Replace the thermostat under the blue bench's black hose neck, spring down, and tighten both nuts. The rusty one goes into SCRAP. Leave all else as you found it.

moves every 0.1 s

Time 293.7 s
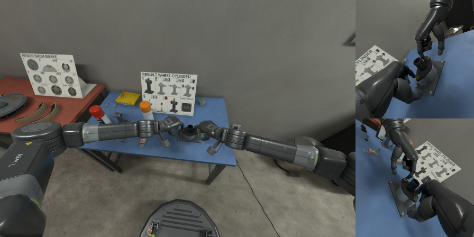C550 R526638336483596523444471577025t515521625i515579626m506544575r490540566l479539560e613578267 L496638342522596519427529439025t515479625i514421626m506456574r490460566l478461559e396575294 E507540

R508499495i500491499 L496499492i501508500
R509499498i500490499e505495497 L500499490i502509499
R510500502i499493499e504494499 L504499491i501507499
R509499504e502495500 L506500492i502505499
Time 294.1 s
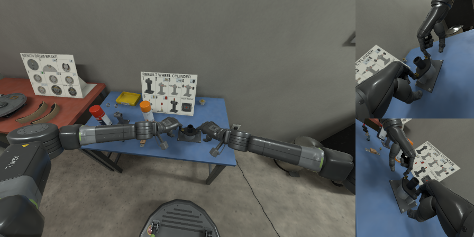C550 R528638335483596523443471577020t515521625i516569625m506544575r490540566l479539560e615576266 L495638340522596519427529438021t515479625i514430625m506456574r490460566l478461559e395576292 E507540

R506499505i499501500e500496501 L508500494
R502499506i499503500 L507499497i500499500
R499499506 L507498499i499497501
R497499506i499504501 L506499502i499495501
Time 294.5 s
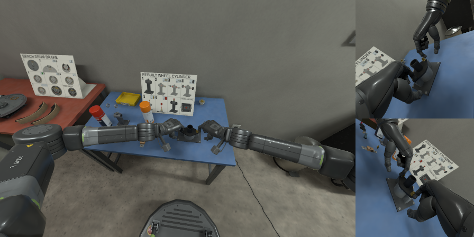C550 R530638338483596524444471577020t515521625i515568624m506544575r490540566l479539560e615576267 L497638339522596519427529439020t515479625i516433625m506456574r490460566l478461559e396578293 E507540

R495499505i500506501 L505499505i499494501
R492499504i500507501 L503499507i499493501
R490499501i500507501 L500499509i499492501
R489498498i500507501 L497498509
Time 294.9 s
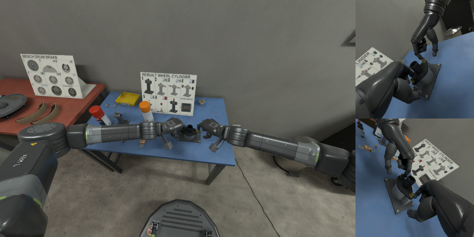C550 R528638340484596524444471578021t515521625i515571625m506544575r490540566l479539560e613576268 L499638341522596519426529439022t515479625i516427626m506456574r490460566l478461559e398577295 E507540

R489498494 L494498507i499497500
R492498492 L492498504i499499500
R496499491i501498500 L491499501i499501500
R499499491i501496500 L492499498i499503500
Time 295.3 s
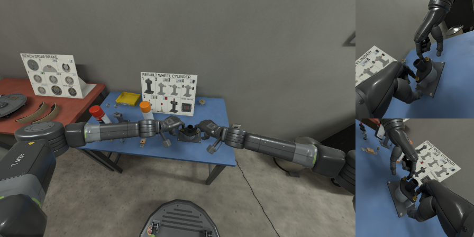C550 R526638338483596523444471578025t515521625i515578626m506544575r490540566l479539560e612577268 L497638343522596519427529439025t515479625i515422626m506456574r490460566l478461559e397576294 E507540

R503499492i501494500 L494499495i500504499
R505499494i500493499 L495499494i500506499
R507499496i500493499 L497499492i501507499
R509499498i500492499 L500499490i502508499
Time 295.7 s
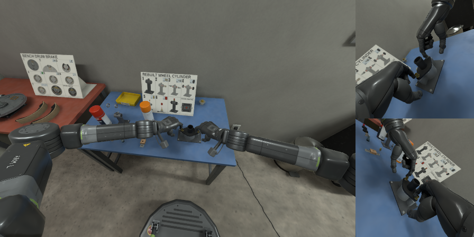C550 R526638335483596523443471577023t515521625i516575626m506544575r490540566l479539560e614577266 L495638342522596519427529439024t515479625i514425625m506456574r490460566l478461559e395576293 E507540

R511499501i499494499 L503499491
R510499504i499496499 L506499492i501505500
R507499507 L508499495i501501500
R502499507i499502500 L508499497i500498501
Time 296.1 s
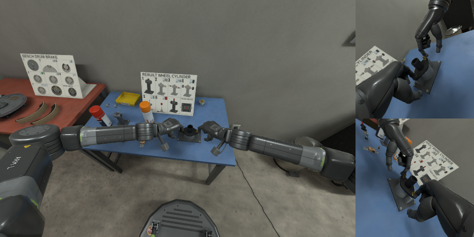C550 R529638336483596523444471577020t515521625i516569625m506544575r490540566l479539560e615576265 L496638339522596519427529439021t515479625i515431625m506456574r490460566l478461559e395577292 E507540

R499499506i499503501 L507499500
R497499506i499505501 L506498502i499495501
R495499505i500506501 L505498505i499494501
R492499503i500507501 L503499507i499493501
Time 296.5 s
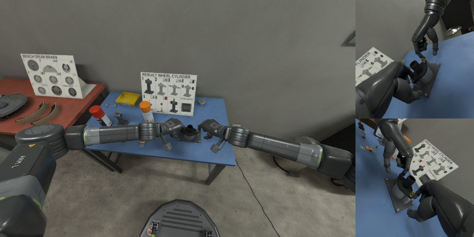C550 R529638339483596524444471578020t515521625i515568625m506543575r490540566l479539560e614576267 L499638339522596519426529439020t515479625i516432625m506456574r490460566l478461559e397578294 E507540

R491499501i500507501 L500499509i499492501e504494506
R489498498 L497499509i499495500
R489498494i501505501 L494498506
R492498492i501501500 L493498503
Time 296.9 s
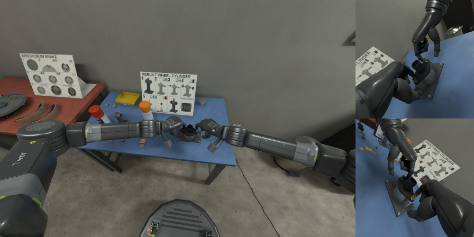C550 R526638339483596523444471578024t515521625i515577626m506544575r490540566l479539560e612577268 L498638342522596519426529439024t515479625i515423626m506456574r490460566l478461559e398576295 E507540

R496499491i501498500 L492498500i499502500
R500499491i500496499 L493499498i500504500
R503499492i500495499 L494499496i500505499
R505499493i500494499 L495499494i501506499
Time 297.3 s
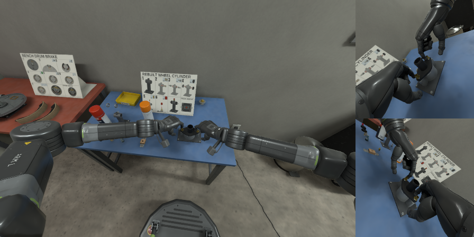C550 R526637336483596523444471577025t515521625i515578626m506544575r490540566l479539560e613578267 L495637342522596519427529439024t515479625i514424626m506456574r490460566l478461559e396575294 E507540

R508499496i500492499 L498499492i501505499
R510499498i500492499 L500499491i501504500
R510499502e504494499 L503499492
R509500504i499498500e502494500 L505499494
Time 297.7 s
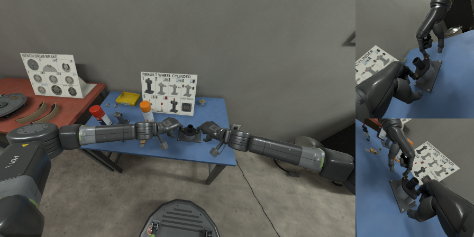C550 R528637335483596523444471577021t515521625i516570625m506544575r490540566l479539560e615577265 L495637340522596519427529439021t515479625i515429625m506456574r490460566l478461559e394576293 E507540

R505499506i499501501e500495502 L506499496i500499500
R502499506i500502501e499497503 L506499498
R499499506i500503500 L507499500i500497501
R497499506 L507499503i500496501
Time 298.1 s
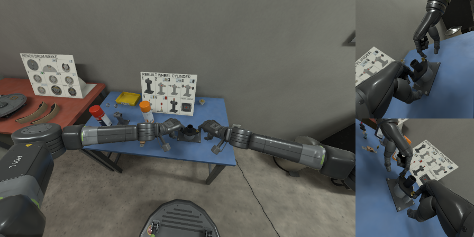C550 R530638338483596523444471577019t515521625i516567625m506543575r490540566l479539560e615575266 L497638339522596519426529439021t515479625i515430625m506456574r490460566l478461559e396577294 E507540

R494499505i499506501 L504499506
R491499504i499507501 L502499508i499496500
R488498504 L502499509
R486498503i500504500 L503498511i499499500
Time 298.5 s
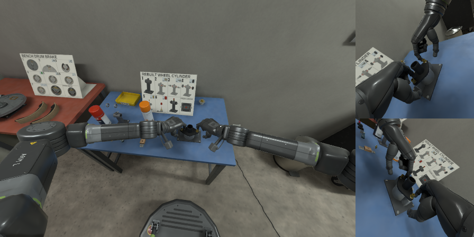C550 R527638340483596523444471578023t515521625i514575626m506544575r490540566l479539560e612576269 L499637341522596519426529439023t515479625i515425626m506456574r490460566l478461559e398577295 E507540

R491498502i501500500 L502498507i499501500
Ri500498500 Li500502500
Ri500497500
hold
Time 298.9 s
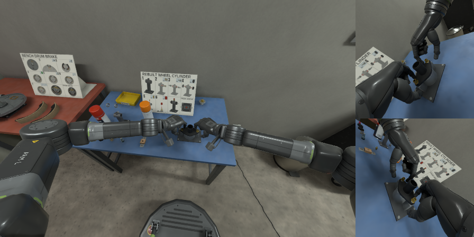C550 R525637340483596523444471577023t515521625i515574626m506544575r490540566l479539560e611576270 L500637343522596519426529439023t515479625i515426626m506456574r490460566l478461559e399576296 E507540

hold
R501499494 L495499498
R502498489 L490499497
R502498487 L488499496
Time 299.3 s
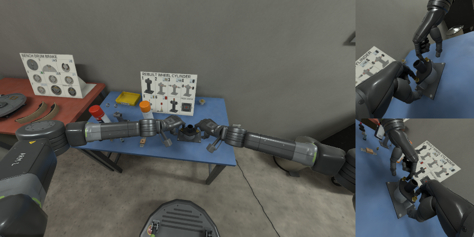C550 R525637338483596524444471577024t515521625i514576626m506543575r490540566l479539560e612576268 L498637343522596519427529439023t515479625i515425626m506456574r490460566l478461559e398576295 E507540

R501498489 L491498496
R503499491i501494499 L493499495i500504499
R506499494i500493499 L495499493i501506499
R508499497i500495499 L498499492i501506499
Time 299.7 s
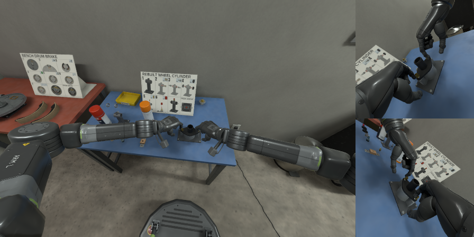C550 R526637335483596523444471577021t515521625i516571625m506543575r490540566l479539560e614577266 L495637342522596519427529439022t515479625i515428625m506456574r490460566l478461559e395575293 E507540

R508499499 L501498492i501504500
R508500501 L503499492
R507499503i499502500 L505500493i501499501
R505499505 L505499495i500498500
